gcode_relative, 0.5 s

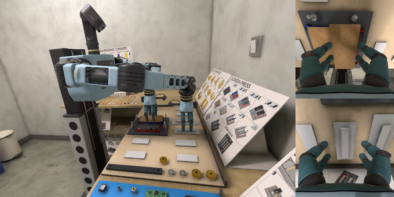R 542 -55 54, 0 0 -100, 0 100 0, 78, tips 19 -47 131, 19 47 131, -19 47 131, -19 -47 131. L 353 -28 82, 0 1 -100, 0 -100 -1, 56, tips 19 36 131, 19 -36 131, -19 -36 131, -19 36 131. Base. Camera 494 -720 410, -21 93 -29, 98 19 -9

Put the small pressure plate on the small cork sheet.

T1 G91 G1 X0.0 Y0.0 Z0.0 A0.0 B0.0 C0.0 S78.0
T2 G91 G1 X-13.1 Y-13.9 Z-24.6 A0.0 B0.0 C0.0 S40.8
T2 M100 (thumb) 0.0 -5.1 -1.0
T2 M100 (index) 0.0 6.9 -1.8
T2 M100 (middle) 0.0 7.3 -1.8
T2 M100 (ring) 0.0 -6.6 -1.3
